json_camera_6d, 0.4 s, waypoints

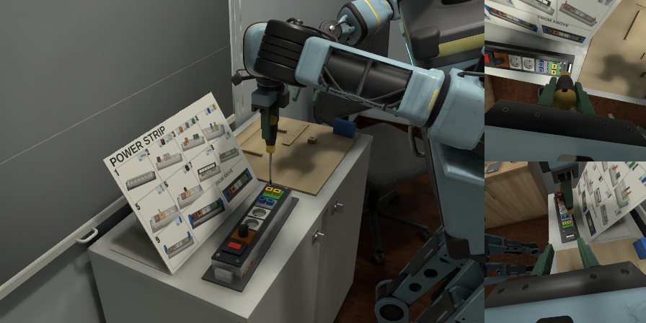R 173 -175 1275, -35 89 -28, -89 -22 41, 46. L 70 -77 1174, 2 85 52, 49 -47 74, 33. Base. Camera 753, -2 -86 -51
{"right": {"position": [0.173, -0.175, 1.275], "rotation": [-0.302, -0.393, -0.869, -0.887, -0.219, 0.407], "gripper": 0.046}, "left": {"position": [0.070, -0.077, 1.174], "rotation": [-0.874, -0.234, 0.426, 0.485, -0.465, 0.740], "gripper": 0.033}, "base": [0.000, 0.000, 0.000]}

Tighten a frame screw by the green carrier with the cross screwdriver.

{"right": {"position": [0.173, -0.174, 1.275], "rotation": [-0.303, -0.393, -0.869, -0.886, -0.219, 0.408], "gripper": 0.046}, "left": {"position": [0.070, -0.077, 1.174], "rotation": [-0.948, 0.178, -0.262, -0.317, -0.479, 0.819], "gripper": 0.000}, "base": [0.000, 0.000, 0.000]}
